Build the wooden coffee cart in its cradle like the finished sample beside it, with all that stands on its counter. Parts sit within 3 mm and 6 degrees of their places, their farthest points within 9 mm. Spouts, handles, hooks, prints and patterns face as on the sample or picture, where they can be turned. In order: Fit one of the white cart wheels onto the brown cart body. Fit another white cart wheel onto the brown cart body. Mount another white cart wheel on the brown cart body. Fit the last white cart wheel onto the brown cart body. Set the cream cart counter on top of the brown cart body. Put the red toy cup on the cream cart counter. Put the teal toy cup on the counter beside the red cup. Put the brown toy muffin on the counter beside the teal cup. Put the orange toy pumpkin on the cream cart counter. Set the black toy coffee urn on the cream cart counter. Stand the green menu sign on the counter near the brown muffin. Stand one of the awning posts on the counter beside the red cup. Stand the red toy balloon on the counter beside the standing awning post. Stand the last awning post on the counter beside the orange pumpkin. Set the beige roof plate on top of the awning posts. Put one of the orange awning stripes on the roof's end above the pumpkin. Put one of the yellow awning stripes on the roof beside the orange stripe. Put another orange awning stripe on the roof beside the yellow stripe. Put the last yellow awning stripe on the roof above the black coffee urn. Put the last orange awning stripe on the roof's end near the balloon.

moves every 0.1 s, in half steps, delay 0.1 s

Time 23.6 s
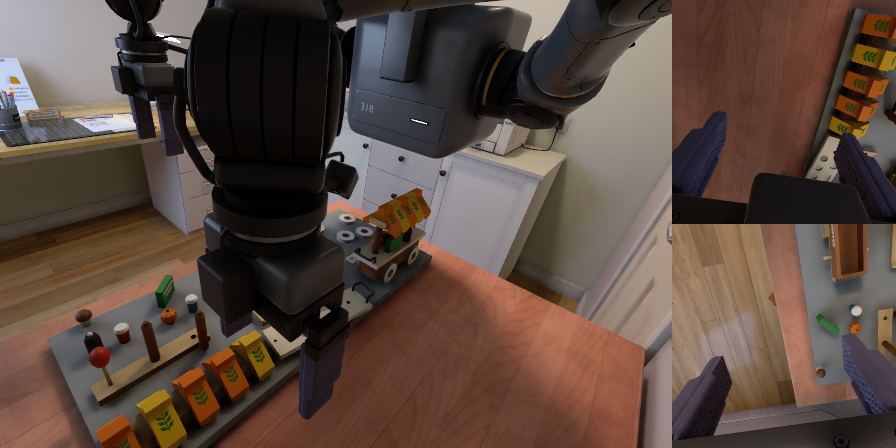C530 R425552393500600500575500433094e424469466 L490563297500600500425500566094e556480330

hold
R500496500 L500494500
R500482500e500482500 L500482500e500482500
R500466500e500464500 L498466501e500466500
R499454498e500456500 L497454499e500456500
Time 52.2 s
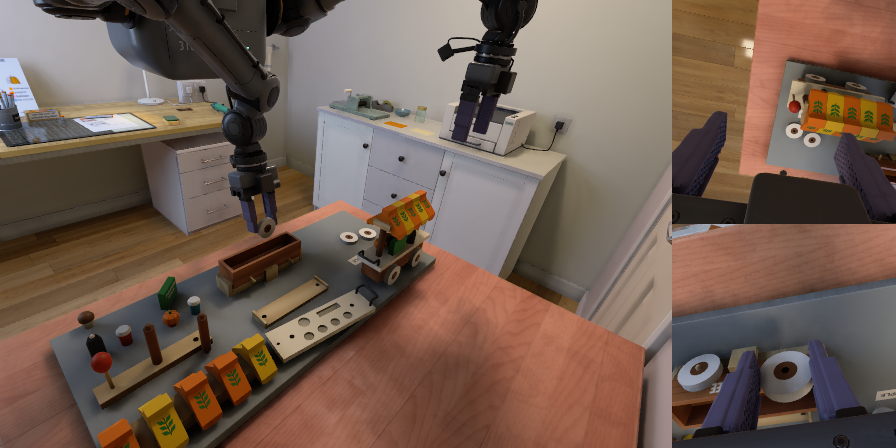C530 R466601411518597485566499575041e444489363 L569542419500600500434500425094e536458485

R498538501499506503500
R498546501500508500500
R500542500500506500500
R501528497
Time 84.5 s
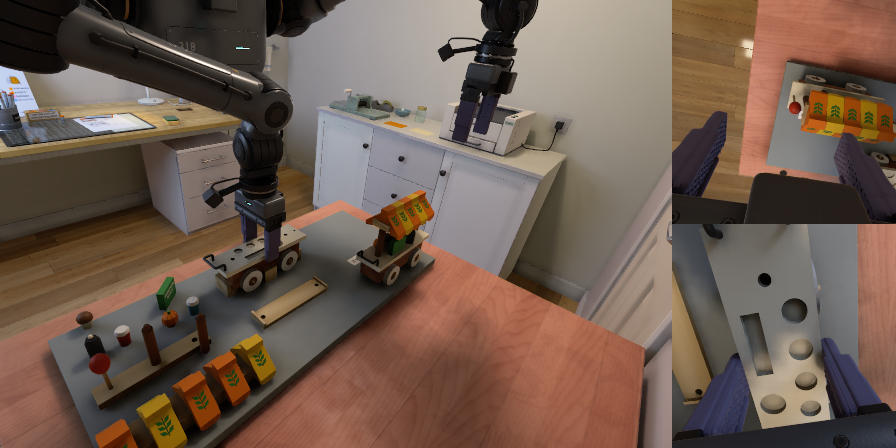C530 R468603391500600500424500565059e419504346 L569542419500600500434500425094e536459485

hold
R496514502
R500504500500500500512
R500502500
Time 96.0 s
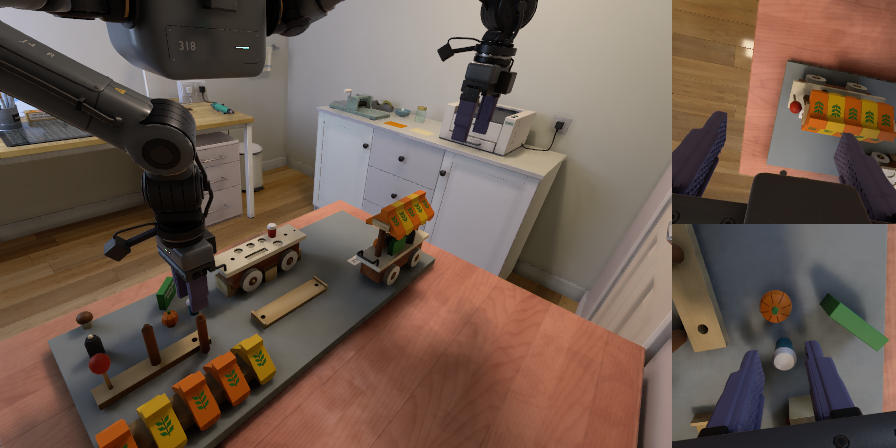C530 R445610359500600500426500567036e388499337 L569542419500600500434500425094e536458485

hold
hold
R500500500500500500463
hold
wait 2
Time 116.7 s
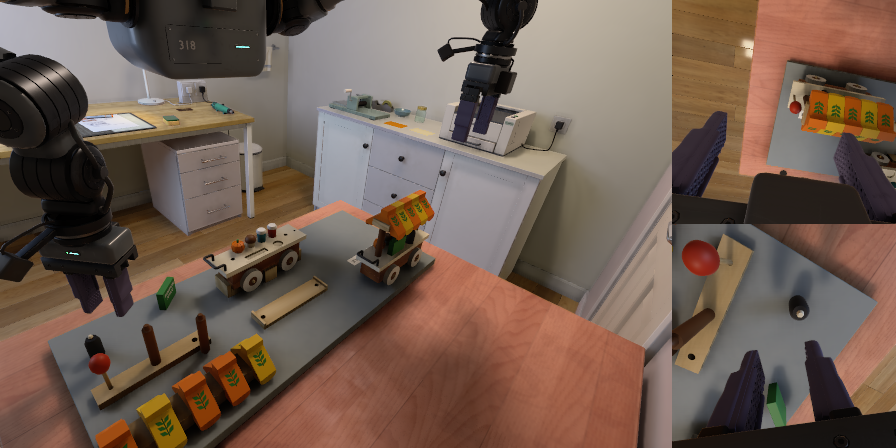C530 R421598339500600500400500502036e358493341 L569542419500600500434500425094e536458485

R481506476500488500500
R494502492
hold
R500500500
hold
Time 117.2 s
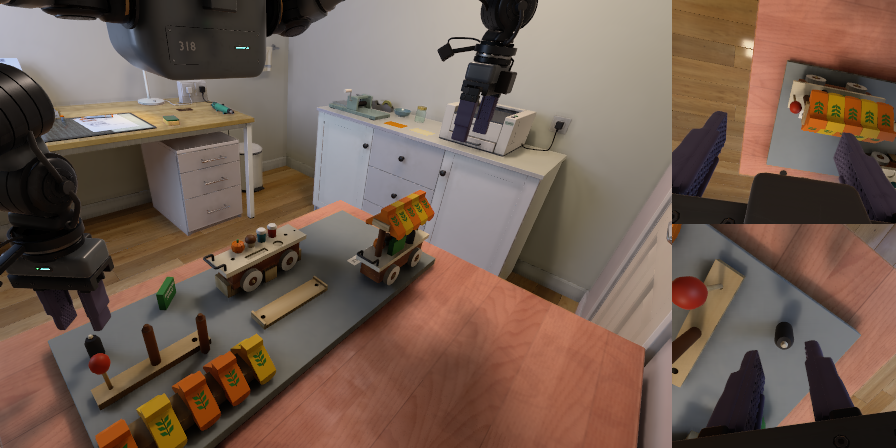C530 R417599335500600501400500495036e353494342 L569542419500600500434500425094e536458485

R500502500500492500500
R500508500500480500500
R500512500499466498500
R500516500499454498500
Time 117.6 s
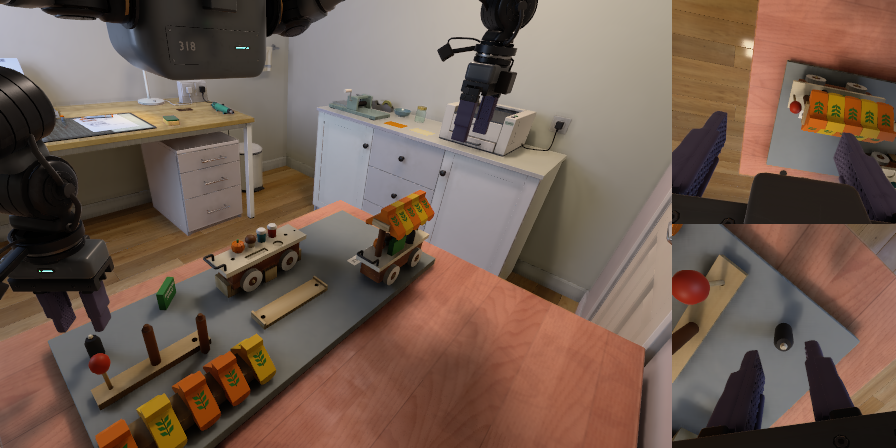C530 R417601335500600500402500480036e354495342 L569542419500600500434500425094e536458485

R500518500500456500500
R502520499500462500500
R500526500500476500500
R498534501500490500500
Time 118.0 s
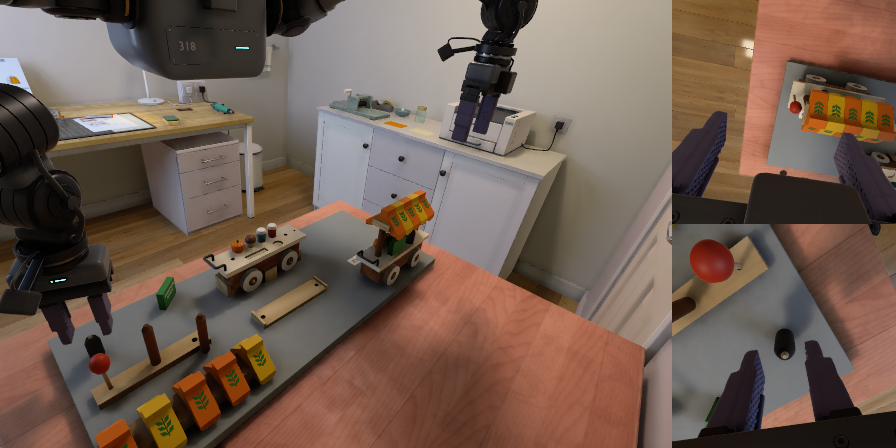C530 R417605335500600500411500455036e355496342 L569542419500600500434500425094e536458485

R500538500
R500536500497500499464
R500524500
R500508500500500500500
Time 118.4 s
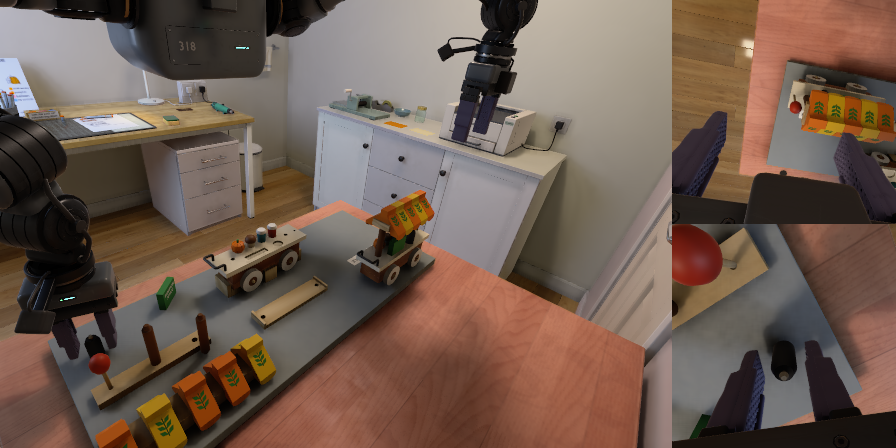C530 R417613335500600500412500453036e358498341 L569542419500600500434500425094e536458485

hold
hold
hold
hold
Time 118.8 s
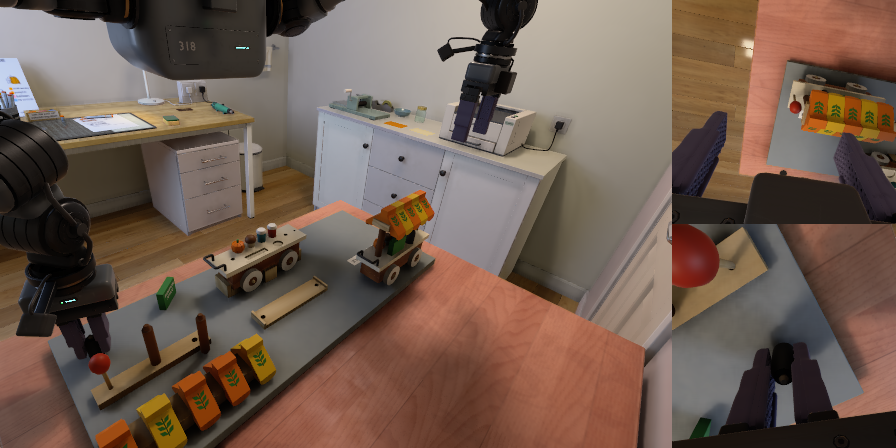C530 R417613335500600500412500453018e358499341 L569542419500600500434500425094e536458485

R501488502
R504472503
R512462510
R522456520500498500500
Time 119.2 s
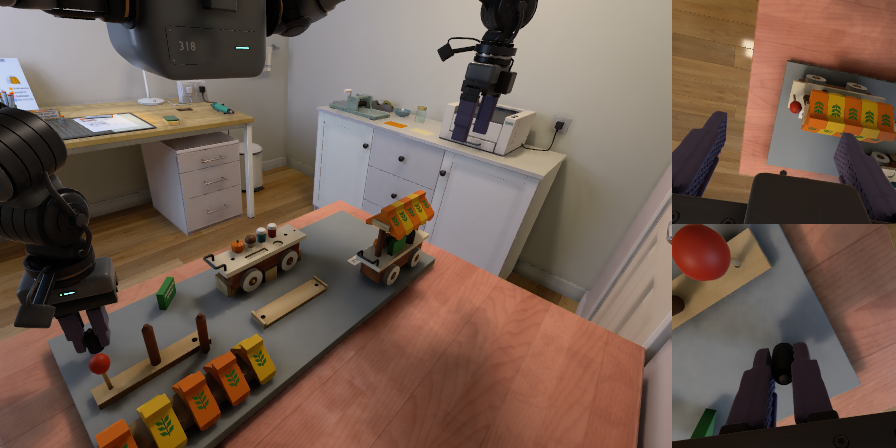C530 R418609335500600500412500453018e357498341 L569542419500600500434500425094e536458485

R540456538500494500500
R555458555500490500500
R566460562501488502500
R567462564501488502500
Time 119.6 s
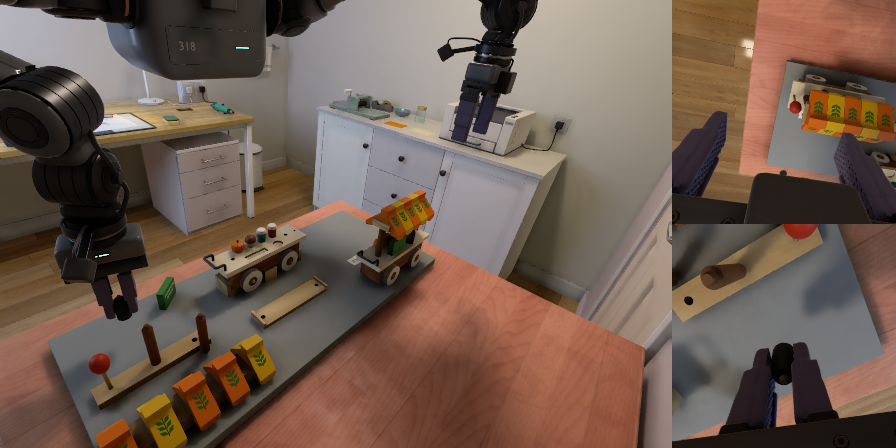C530 R427599345500600499415500448018e361495340 L569542419500600500434500425094e536458485

R567460564502488499500
R565460565502490499500
R568464566500490500500
R571468567500488500500e591480498
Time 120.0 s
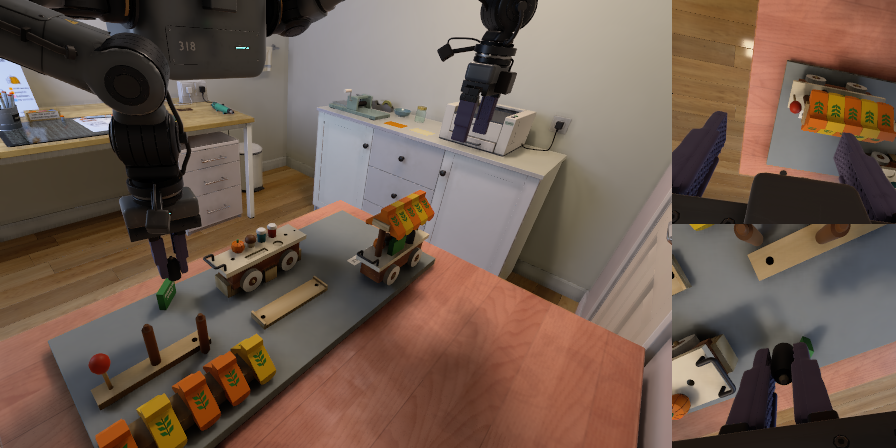C530 R442591359500600500419500441018e376493337 L569542419500600500434500425094e536458485

R570474570500488500500
R570482570500488500500
R573490570502488499500e599488516
R573494570502488499500e607472528
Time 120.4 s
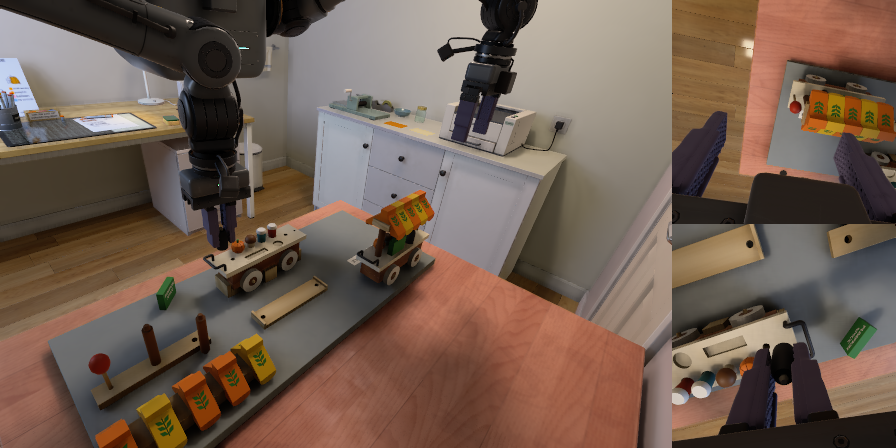C530 R457586375500600500425500434018e397490338 L569542419500600500434500425094e536458485

R572496569500488500500
R572498569500488500500
R560514559502490499500
R542532541500492500500
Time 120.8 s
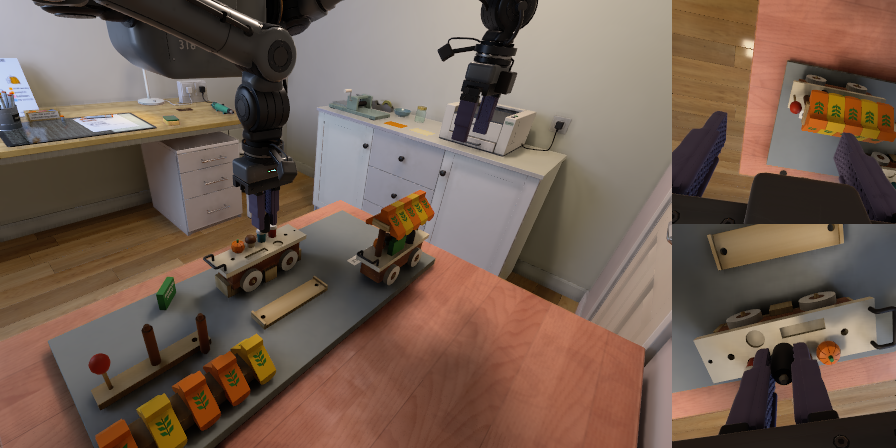C530 R473585391500600500431500427018e419487345 L569542419500600500434500425094e536458485

R523542522500496500500
R508542507
R499530498
hold
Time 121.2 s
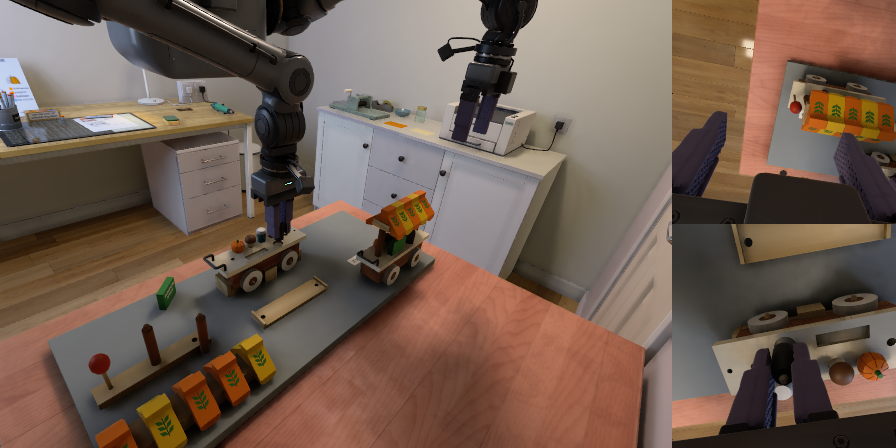C530 R476594395500600500433500426018e428492350 L569542419500600500434500425094e536458485

hold
R500504500
R498508501
R498514501
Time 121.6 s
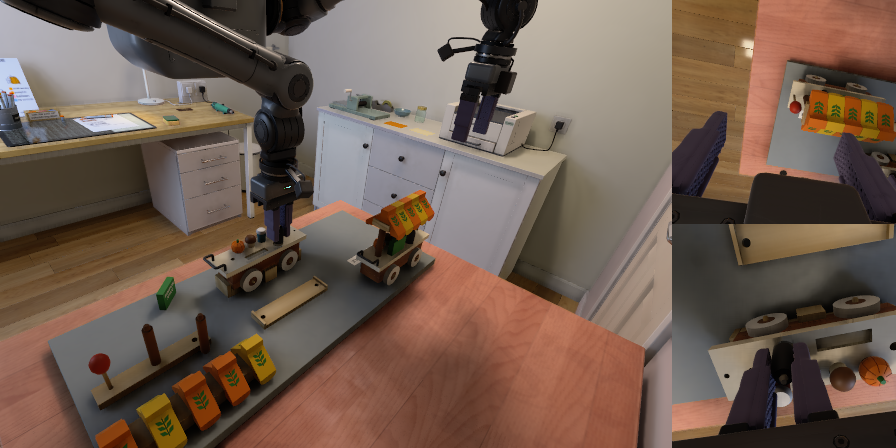C530 R477595394500600500433500426018e428494350 L569542419500600500434500425094e536458485

R498516501
R498512501e505500502
hold
hold
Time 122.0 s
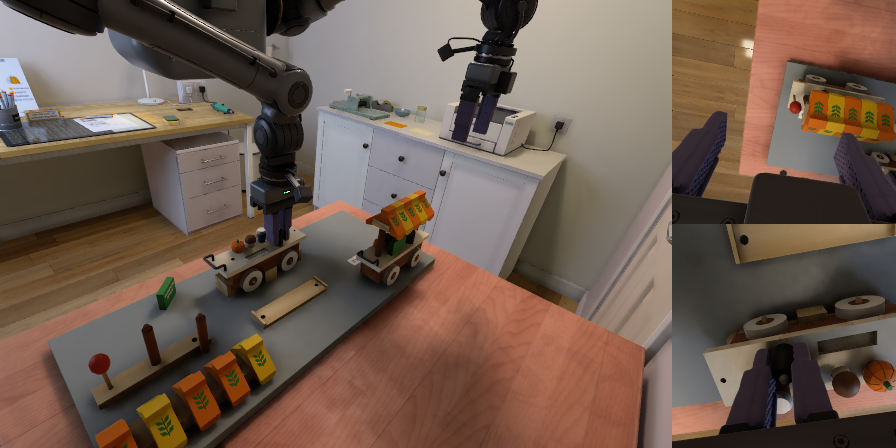C530 R476597395500600500433500426018e429495350 L569542419500600500434500425094e536458485

hold
R500504500500500500510
R500504500500500500509
hold
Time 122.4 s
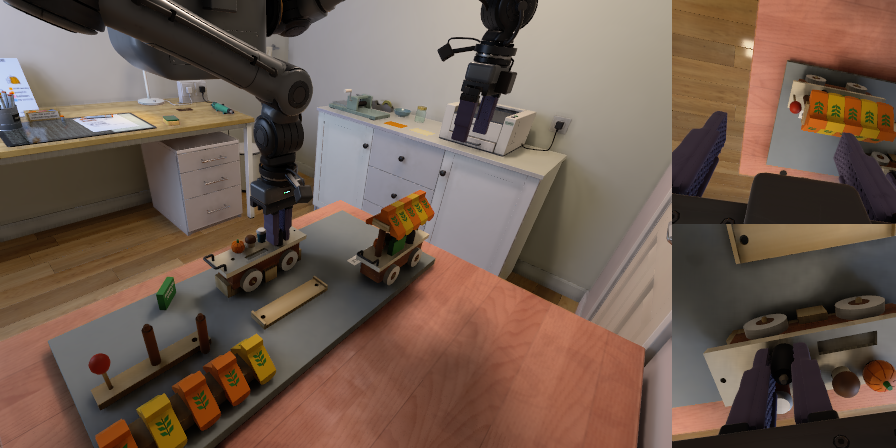C530 R476597395500600500433500425018e429494350 L569542419500600500434500425094e536458485

hold
hold
hold
R499496498
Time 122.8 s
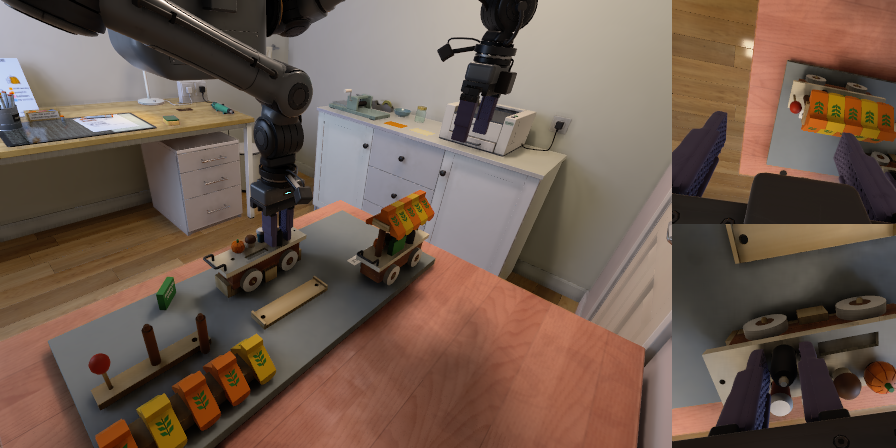C530 R476598395500600500433500426027e429495350 L569542419500600500434500425094e536458485

R499482498
R499464498500502500500
R490448494500506500500
R477442485500512500500
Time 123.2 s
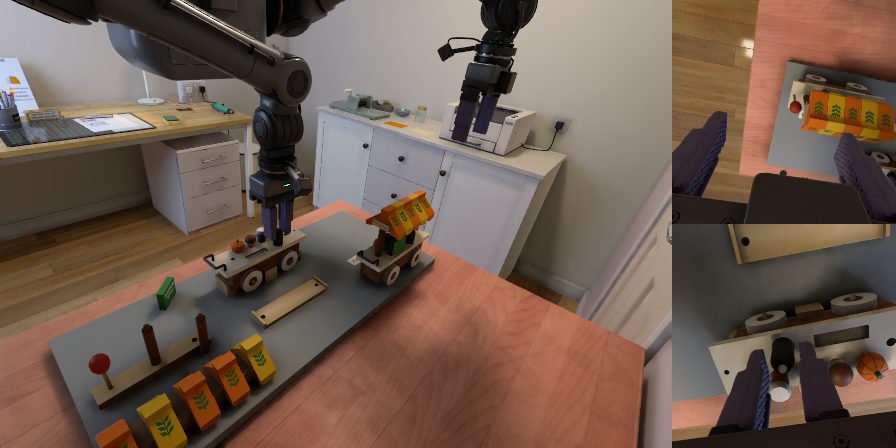C530 R476592394500600500432500426027e428492350 L569541419500600500434500425094e536458485

R453462470500520500500
R433490458500530500500
R424506454500538500500
R421512453501540502500e413506471
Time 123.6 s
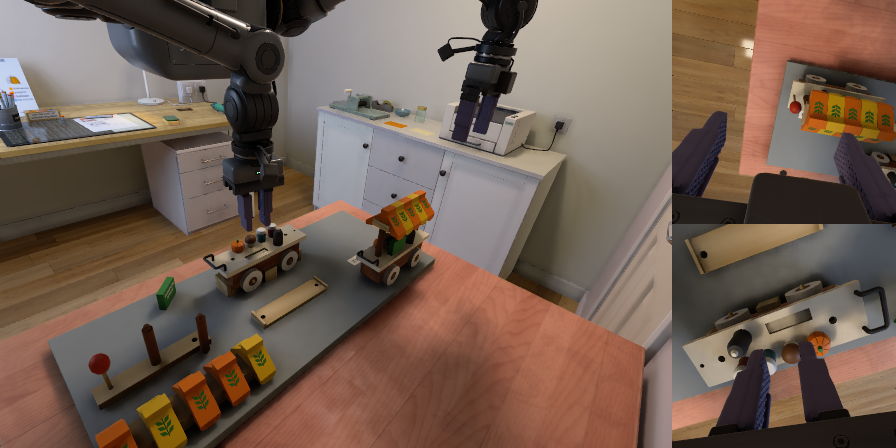C530 R465586387501600500420501440027e416488344 L569542419500600500434500425094e536458485

R421516451501542502500e408504475
R420514449500542500500
R418516450500540500500
R421520453500538500500
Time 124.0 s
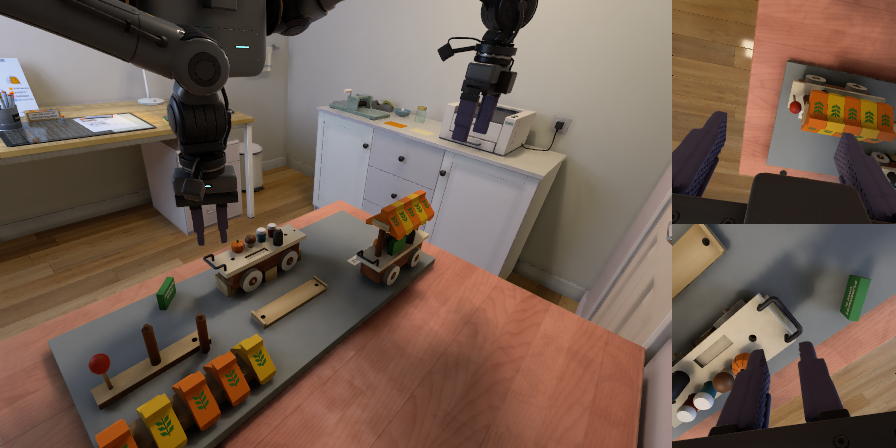C530 R447589376500600500405501468027e395490338 L569542419500600500434500425094e536458485

R429534458498536501500
R439546464499530503500
R457544473501520502500
R475534482500512500500
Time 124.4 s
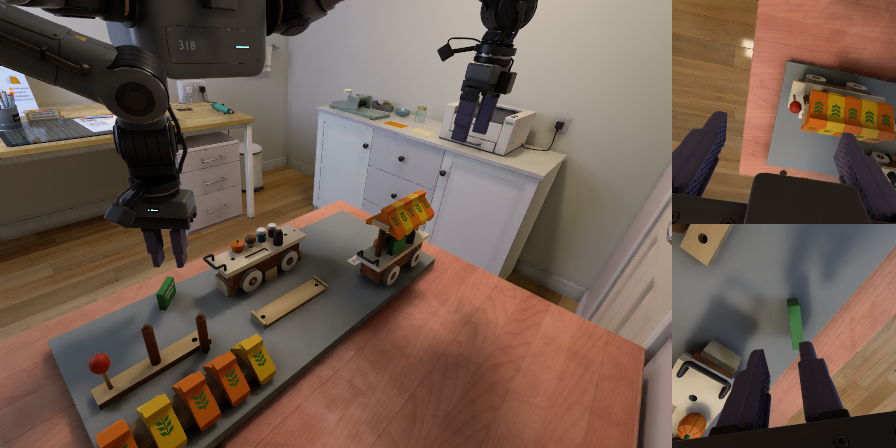C530 R433597367499600500400499493027e376494337 L569542419500600500434500425094e536458485

R489520492
R497506499500502500500
hold
hold
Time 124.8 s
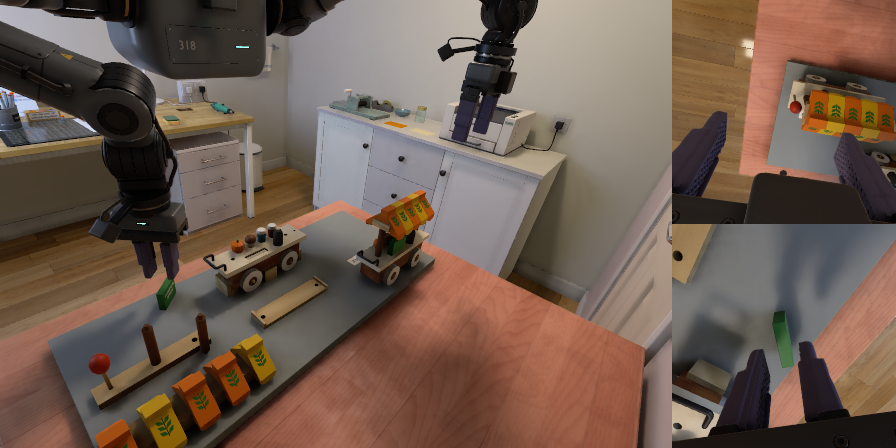C530 R430601365500600500400500497027e372497338 L569542419500600500434500425094e536458485

R500512500
R501524497499500498500
R499530498e509506500
R500530500e511508499
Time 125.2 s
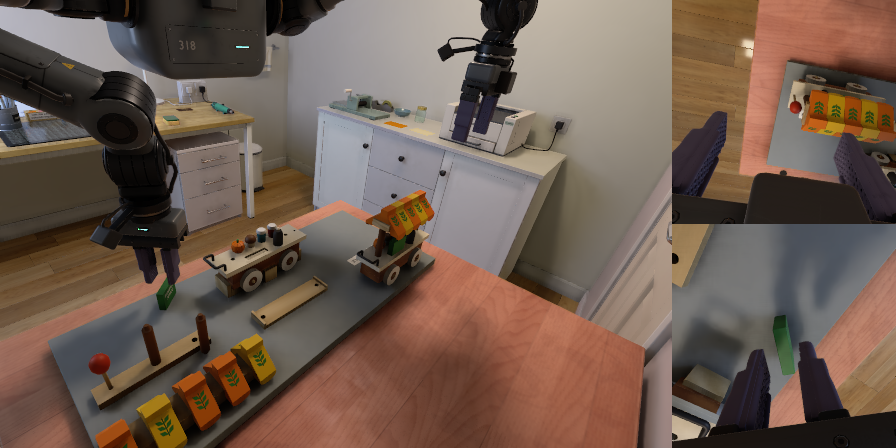C530 R430604365500600500400500497027e372498338 L569542419500600500434500425094e536458485

R502526499
R500524500500500500473
R500514500
hold
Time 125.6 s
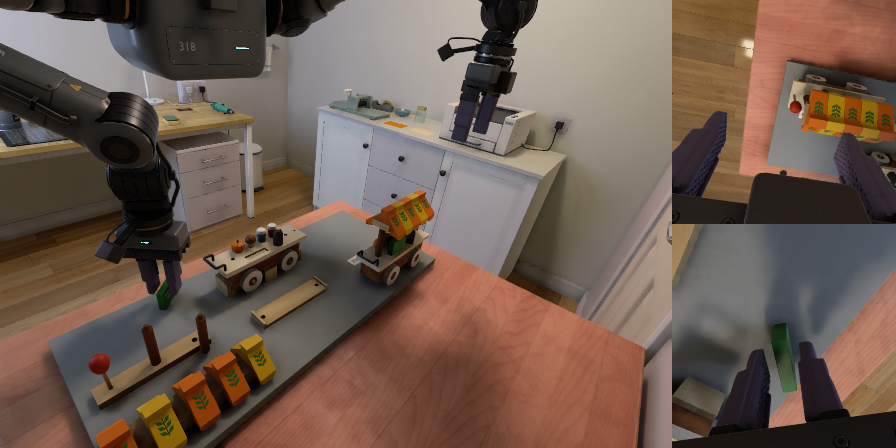C530 R430610365500600500400500497027e374500338 L569542419500600500434500425094e536458485

hold
hold
hold
hold
